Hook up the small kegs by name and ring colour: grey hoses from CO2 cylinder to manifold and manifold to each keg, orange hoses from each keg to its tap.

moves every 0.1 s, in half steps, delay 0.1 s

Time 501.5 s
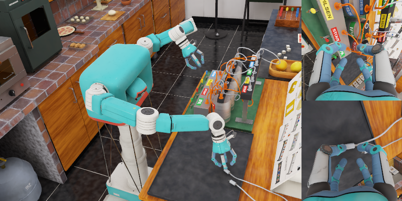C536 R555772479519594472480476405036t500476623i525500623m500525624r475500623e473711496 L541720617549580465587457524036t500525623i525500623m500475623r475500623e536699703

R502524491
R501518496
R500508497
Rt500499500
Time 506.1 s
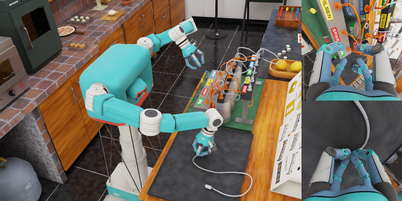C536 R528777506468594491418477552004t500488620i505500618m500505618r485500622e475714499 L541720617549580465587457524036t500525623i525500623m500475623r475500623e536699703

Rt500529475i468500464m500468463r542500456
Rr541500456
Rt500521484i477500478m500476477r534500471
Rt500503497i499500497m500498496r512500492
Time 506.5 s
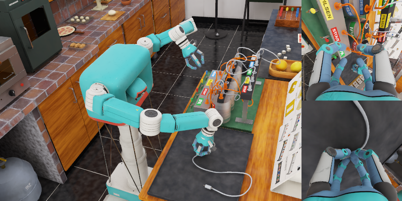C536 R528777507467594491418477553003t500488620i505500618m500505618r485500622e475714499 L541721617549580465587457524036t500525623i525500623m500475623r475500623e536699703

Rt500489503i518500505m500517505r492500501
Rt500487503i520500506m500519505r489500502
Rt500486503r487500502
Rt500490502r490500502
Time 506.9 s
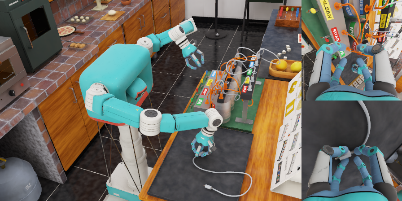C536 R527778507467594491418476552029t500479622i521500623m500521622r479500622e475715499 L540720618549580465587457524036t500525623i525500623m500475623r475500623e536699703

Rr494500501
Ri501500500r495500501
R501500499t500493502
R501498499t500493503
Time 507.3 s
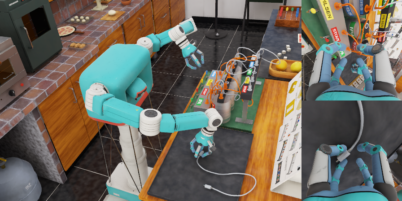C536 R527777507467594492418476552034t500476622i525500623m500524623r476500622e475715499 L540720618549580465587457524036t500525623i525500623m500475623r475500623e536699703

R500496500r496500502
R499492499501498499500t500496502i499500500m500499500r498500501
R500480497504492498500t500503499i493500498m500494498r507500498
R497466497508482497500i494500498m500495498
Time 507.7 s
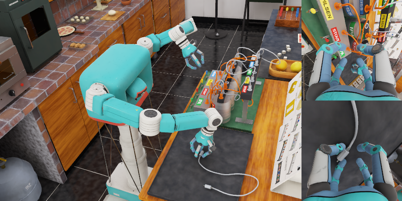C536 R527776507468594492418476551038t500472624i524500623m500524623r472500624e475714498 L541721618549580465587457524036t500525623i525500623m500475623r475500623e536699703

R494468498512470492500i497500499m500498499r505500498
R491480498518458489500i501500500m500501500r501500500
R490488496521452489500t500498501i505500502m500505502r497500502
R491490498520450486500
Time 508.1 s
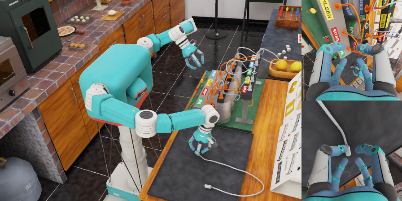C536 R526771506476597496405478521031t500477622i521500622m500521622r478500622e469711491 L540720617549580465587457524036t500525623i525500623m500475623r475500623e536699703

R491492498519448485500i504500501
R490492496516448485500
R490492496515448484500r499500500
R490490496515448484500
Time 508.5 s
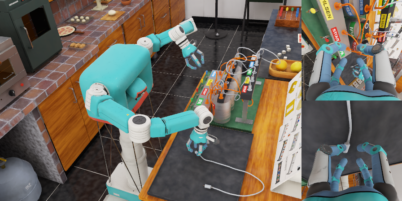C536 R525770506487599501402487485036t500475623i524500623m500524623r476500623e464711485 L540720617549580465587457524036t500525623i525500623m500475623r475500623e536699703

R489492498512448484500
R490492499510448482500
R490492496509448481500
R490490496507448480500
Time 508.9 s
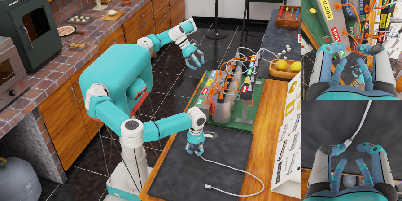C536 R523769505501600507418504443036t500475623i525500623m500525623r475500623e455711477 L541720618549580465587457524036t500525623i525500623m500475623r475500623e536699703

R490492496506448478500
R491492498503448479500
R491492498503448479500
R490492496501448477500
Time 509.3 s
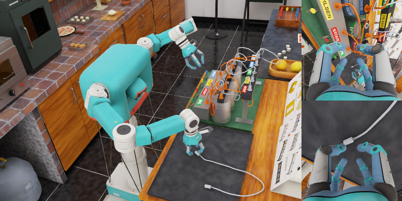C536 R522768505511599512444516418036t500475623i525500623m500525623r475500623e449711474 L540720617549580465587457524036t500525623i525500623m500475623r475500623e536699703

R489492498499448477500
R489492498497448476500
R491492498496450475500
R491492498494450473500
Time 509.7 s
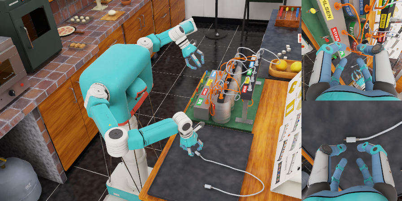C536 R520766504524595518489521403036t500475623i525500623m500525623r475500623e439713469 L540720618549580465587457524036t500525623i525500623m500475623r475500623e536699703

R490492496491450474500
R490492496490450472500
R491492498490452472500
R490492496488454471500
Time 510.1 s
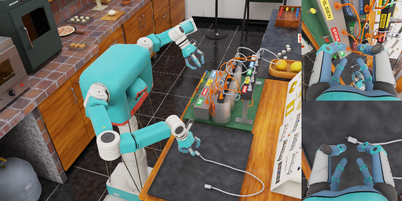C536 R518765503536591523529512405036t500475623i525500623m500525623r475500623e432714466 L540720617549580465587457524036t500525623i525500623m500475623r475500623e536699703

R490492496486454471500
R489492498486454471500
R491492498484454470500e468498493
R491492498483456468500e470498495
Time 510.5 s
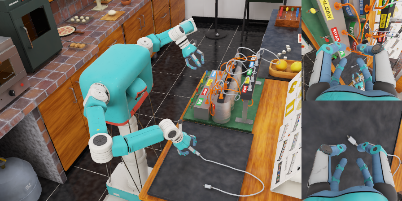C536 R517764503547584527561492421036t500475623i525500623m500525623r475500623e424714464 L540720617549580465587457524036t500525623i525500623m500475623r475500623e536699703

R490492496480458469500e466496494
R489494498478458467500e469502496
R493496499478460470500
R497498500480464471500
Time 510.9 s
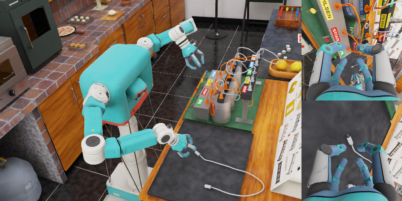C536 R515763502556577531576468443036t500475623i525500623m500525623r475500623e418714463 L541720617549580465587457524036t500525623i525500623m500475623r475500623e536699703

R509512508485474478500
R519524512489484485500
R515518510494492492500
hold
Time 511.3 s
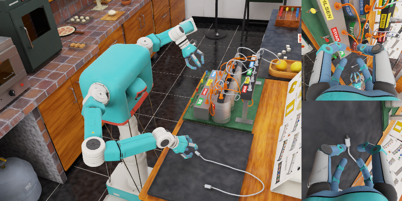C536 R518766504561572533578451462036t500475623i525500623m500525623r475500623e418718464 L541721617549580465587457524036t500525623i525500623m500475623r475500623e536699703

hold
hold
R500480497506508508500
R501464493514518515500
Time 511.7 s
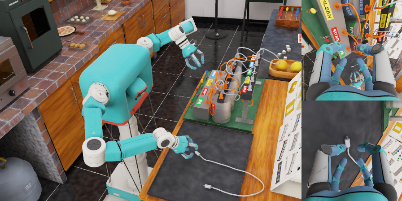C536 R518766504561572533578452461036t500475623i525500623m500525623r475500623e418718464 L540720617549580465587457524036t500525623i525500623m500475623r475500623e536699703

R501470490520526523500
R499488492526532528500
R501496490526538531500
R499500492526540531500
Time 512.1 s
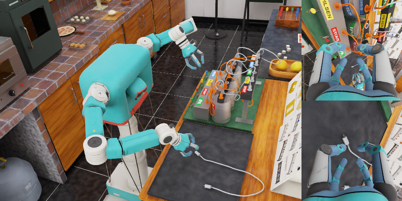C536 R518762501553578532572478435036t500475623i525500623m500525623r475500623e421715464 L540720617549580465587457524036t500525623i525500623m500475623r475500623e536699703

R499498492526540531500
R498498493525540533500
R498498493523540534500
R497500495523540534500
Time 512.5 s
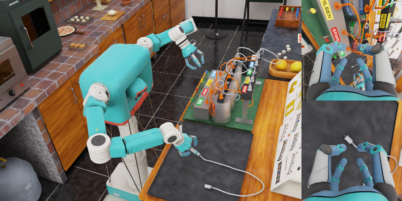C536 R518762500543584533550508414036t500475623i525500623m500525623r475500623e425714464 L540720617549580465587457524036t500525623i525500623m500475623r475500623e536699703

R497498495522540533500
R497498495520542531500e516488503
R496498496519542533500
R494498498518542534500
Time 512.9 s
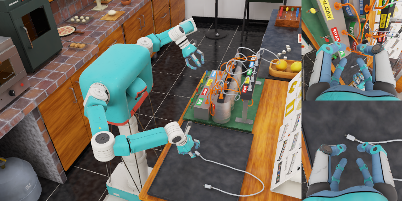C536 R518762499534587535521529407036t500475623i525500623m500525623r475500623e428712465 L540720617549580465587457524036t500525623i525500623m500475623r475500623e536699703

R496500496516544533500
R496500496515544532500
R494500498513542533500
R496498499513544533500
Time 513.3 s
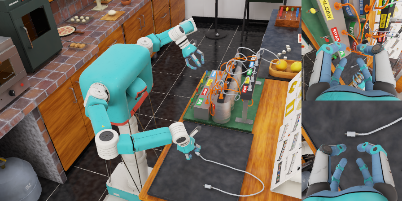C536 R516763498523590537481541411036t500475623i525500623m500525623r475500623e432711466 L540720617549580465587457524036t500525623i525500623m500475623r475500623e536699703

R494498500513544533500
R493498499512544535500
R493498499509544535500
R494500500508544534500
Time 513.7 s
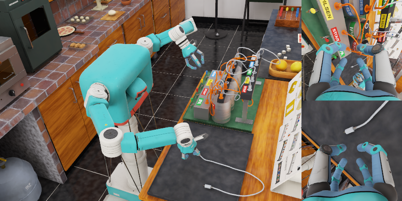C536 R515763498511591540438537431036t500475623i525500623m500525623r475500623e438710468 L540720617549580465587457524036t500525623i525500623m500475623r475500623e536699703

R496498502508544534500
R494500500506544535500
R494500500505544537500
R496498502504544535500
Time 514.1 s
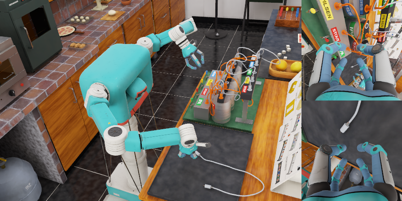C536 R514764498500590543411520458036t500475623i525500623m500525623r475500623e442709470 L540720617549580465587457524036t500525623i525500623m500475623r475500623e536699703

R496498502504544535500
R496500502502546537500
R497500500501546535500
R499500501499544534500
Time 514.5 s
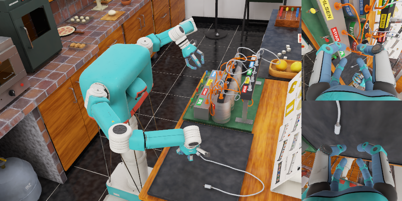C536 R513764498491588546401494492036t500475623i525500623m500525623r475500623e446709472 L541720617549580465587457524036t500525623i525500623m500475623r475500623e536699703

R497498503498544536500e525492511
R499498504497544537500
R500500503497542537500
R499500501497542537500
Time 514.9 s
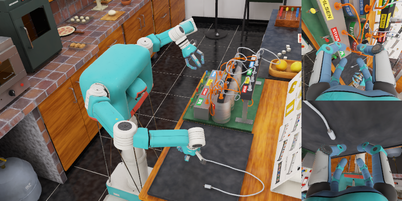C536 R513764498483586549409467525036t500475623i525500623m500525623r475500623e451708475 L541720618549580465587457524036t500525623i525500623m500475623r475500623e536699703

R499500501495544536500
R500498503492544536500
R502498504494542537500
R502500504492542536500
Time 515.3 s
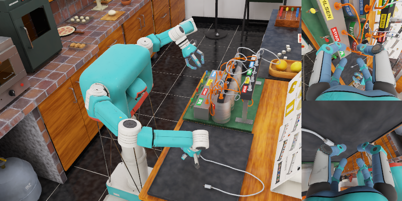C536 R513764499477582552430449550036t500475623i525500623m500525623r475500623e454708477 L540720617549580465587457524036t500525623i525500623m500475623r475500623e536699703

R502500504491542537500
R503500503490542539500
R506500505488540538500
R505500507488540538500
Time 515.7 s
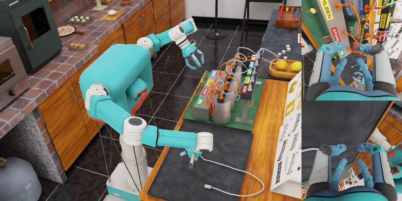C536 R514765500470578555467438571036t500475623i525500623m500525623r475500623e459709480 L540720617549580465587457524036t500525623i525500623m500475623r475500623e536699703

R504498504488542538500
R504500504488540538500
R506500505488538535500
R506500505488534532500
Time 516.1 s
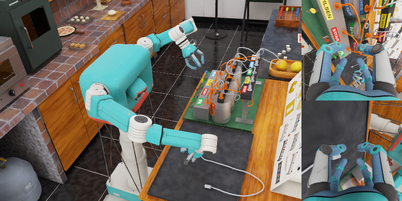C536 R515765501466574558508441580036t500475623i525500623m500525623r475500623e464710485 L540720617549580465587457524036t500525623i525500623m500475623r475500623e536699703

R503498505490528526500
R502498504493520520500
R500498500496510510500
hold
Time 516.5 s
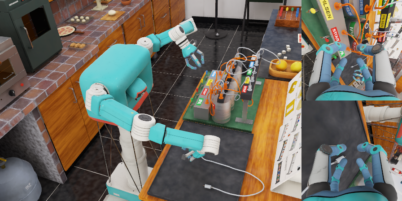C536 R517766501464572560534450580036t500475623i525500623m500525623r475500623e468712489 L541720617549580465587457524036t500525623i525500623m500475623r475500623e536699703

hold
B501500500
B509500503
B522500507
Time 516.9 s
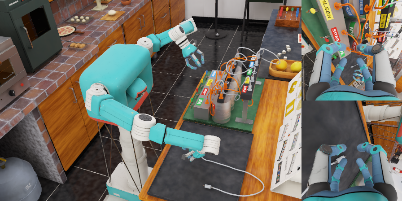C536 R517765501464572560533450580036t500475623i525500623m500525623r475500623e469712488 L541720617549580465587457525036t500525623i525500623m500475623r475500623e537699702

R504500498 B530500512
B526500512
B514500508
hold
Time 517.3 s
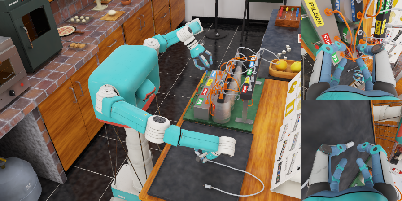C536 R532767499462571559531450581036t500475623i525500623m500525623r475500623e480712485 L552721615549580467587458527036t500525623i525500623m500475623r475500623e543699701

hold
hold
hold
hold
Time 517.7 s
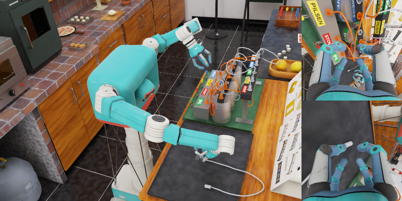C536 R531766499462572559531450581036t500475623i525500623m500525623r475500623e482712485 L551721616550580466586457527036t500525623i525500623m500475623r475500623e543699701

hold
hold
hold
hold
